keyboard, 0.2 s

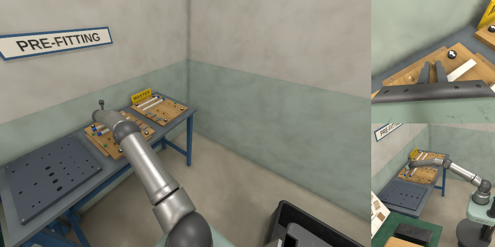R -539 589 795, -30 58 76, 93 0 36, 14. Base. Camera 609, 0 63 77, 100 0 0

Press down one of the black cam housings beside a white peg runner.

> a12 r17 s16 k1 q2 l1
